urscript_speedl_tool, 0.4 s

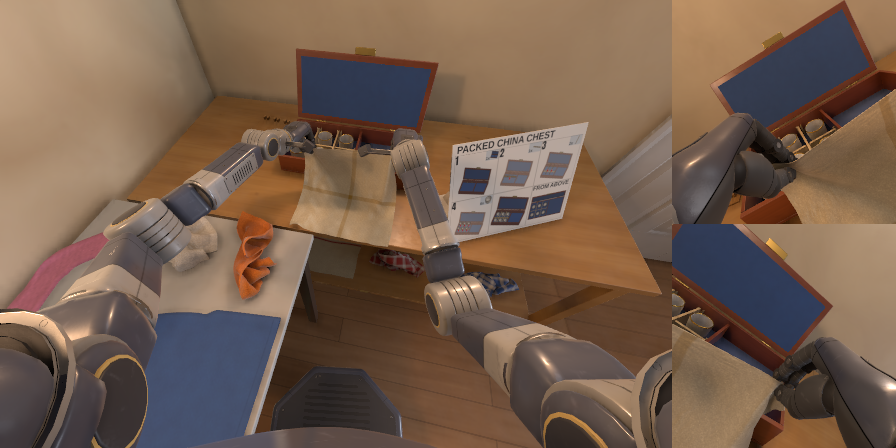R 180 521 617, 8 92 39, 18 -40 90, 0, tips 17 49 121, 27 53 125, 7 50 124, -10 43 56, -22 41 51. L -78 537 669, 28 91 32, -24 39 -89, 0, tips 15 -41 124, 26 -47 125, 6 -45 124, -10 -43 56, -22 -42 51. Base. Head 3 55. Camera 1481, 0 82 58, 100 0 0

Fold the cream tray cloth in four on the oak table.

speedl(in_tool([0.001, -0.037, 0.064, 0.19, 0.00, 0.00]), a=5) # right
rq_move(254) # right
set_thumb([0.000, 0.000, 0.000]) # right
set_index([0.000, 0.000, 0.000]) # right
set_middle([0.000, 0.000, 0.000]) # right
set_ring([0.000, 0.000, 0.000]) # right
set_little([0.000, 0.000, 0.000]) # right
speedl(in_tool([-0.010, 0.031, 0.058, -0.19, -0.03, 0.02]), a=5) # left
rq_move(254) # left
set_thumb([0.000, 0.000, 0.000]) # left
set_index([0.000, 0.000, 0.000]) # left
set_middle([0.000, 0.000, 0.000]) # left
set_ring([0.000, 0.000, 0.000]) # left
set_little([0.000, 0.000, 0.000]) # left
set_base([0.000, 0.000, 0.000])
set_head([0.00, 0.00])
